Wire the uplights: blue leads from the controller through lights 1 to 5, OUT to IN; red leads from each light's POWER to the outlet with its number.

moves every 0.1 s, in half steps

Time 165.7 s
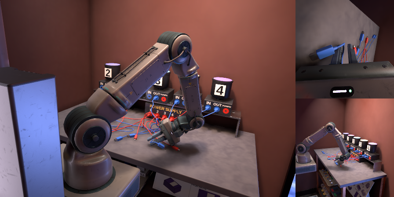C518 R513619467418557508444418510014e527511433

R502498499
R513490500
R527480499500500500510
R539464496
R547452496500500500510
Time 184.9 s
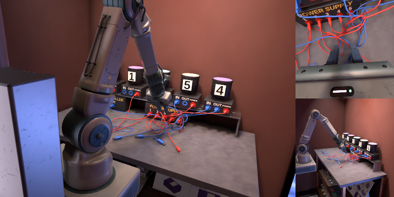C518 R531593498530584546584500445030e486480418

R510510480500504500506
R518520462498508501500
R517518466498516501500
R515512476500524500500
R509508484500526500500
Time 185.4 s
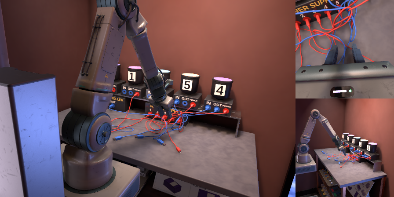C518 R534597491536584541575500434036e480480421

R510508481499528498500
R515510477499538498500
R513508478499546498500e452512539
R514508474499552498500e464512534
R517508470500556500500e470516534
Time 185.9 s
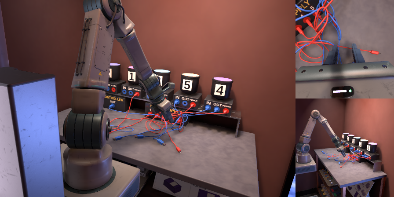C518 R538599484549584523543500410036e468483431

R514510474500558500500e476518534
R512510474499558498500e485518535
R512510474499558498500e491518535
R510510475500558500500e497520533
R508510474500558500500
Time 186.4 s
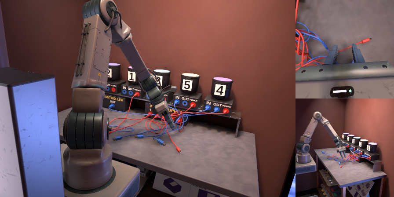C518 R540602477554584494489500401036e465488441

R508510474500558500500
R508510474500556500500
R508510474500556500500
R507510472500558500500
R507512472500558500500
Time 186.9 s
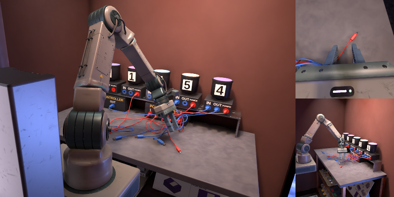C518 R542605470543584467438500421036e467494450

R508514469500556500500
R507514468500556500500
R509516465498548501500
R512520464498536501500
R512516470499522498500
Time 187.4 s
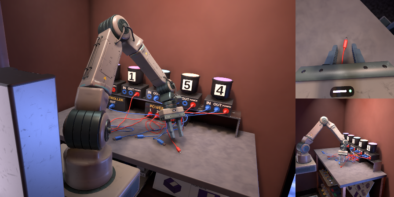C518 R545610461524584451411499455036e474501457

hold
hold
R499504498
R504526492501500502500
R506548487
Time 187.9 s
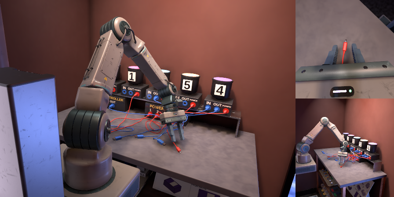C518 R545614459524584451410500456036e475503459

R507556489
R504550492
R501532496
R500514500
R500504500
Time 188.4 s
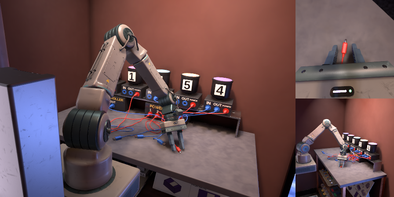C518 R546623457524584451410500456036e478509464

R500504500500500500464
hold
hold
hold
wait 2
R499478504e502484487
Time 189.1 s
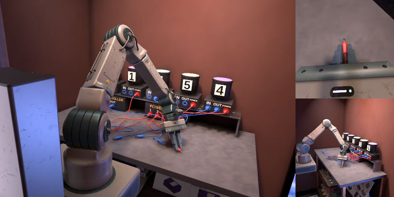C518 R546623458524584451410500456012e478509464

R500454511500498500500e495468474
R502436516500482500500
R502432523500464500500
R504438524500452500500
R507448525500446500500
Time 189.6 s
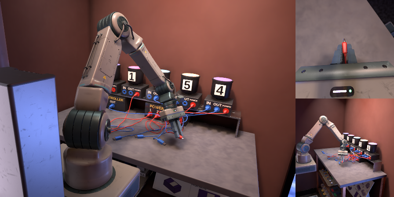C518 R547607462535584458423500436012e473497454

R506456528500444500500
R505462530500444500500
R505466530500444500500
R505470532500444500500
R503472531500444500500
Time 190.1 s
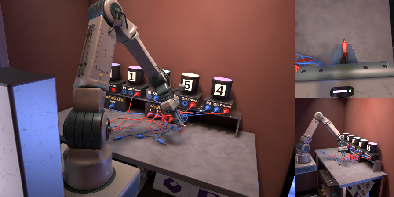C518 R548597470551584482466500406012e468488441

R502472533500444500500
R500474536500444500500
R500478536500444500500
R498478537500444500500
R495478538501444502500
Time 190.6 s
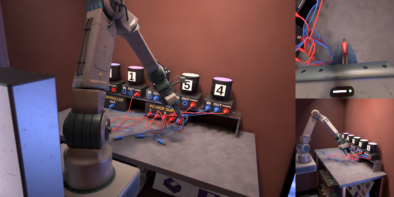C518 R548590480554584510519500402012e471482429

R493480539501444502500
R491482539502444499500
R485484542500444500500
R483484540500444500500e538496465
R480484544501444502500e538498471
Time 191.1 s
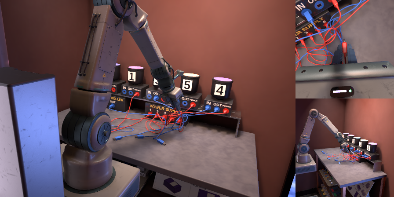C518 R545585491541584536566500425012e479479418

R473486550500446500500e543502478
R466486559500450500500e540506488
R460488566500458500500
R452494573500474500500
R450500578
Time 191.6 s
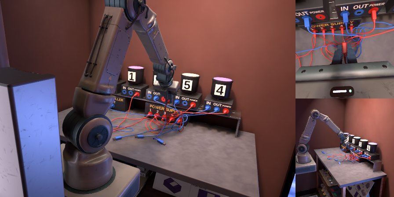C518 R536582507524584549590500457012e487480417

R453512577
R460522572
R475532554
R489536534
R497526514
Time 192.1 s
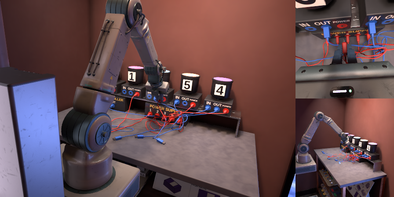C518 R527588524524584549590500457012e485486432

hold
hold
hold
hold
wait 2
R502498499
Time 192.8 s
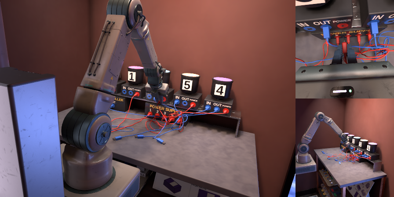C518 R527590524524584549590500457012e485486433

hold
hold
hold
R503500509
R508502521
R510502528
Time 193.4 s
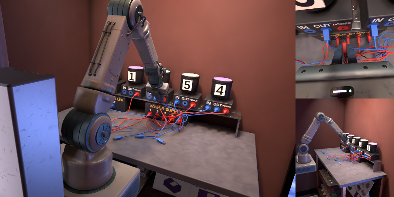C518 R528589526524584549590500457012e486487434

R513500529
R512498528
R511500524
R509500520
R507500514
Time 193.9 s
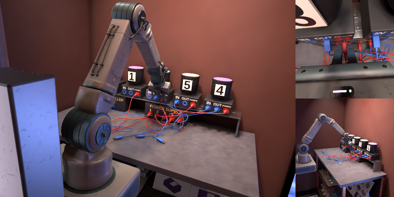C518 R531589533523584549590500457012e488490438

R506500511502500499500
hold
hold
R507500512504500499500
R508500516506500498500
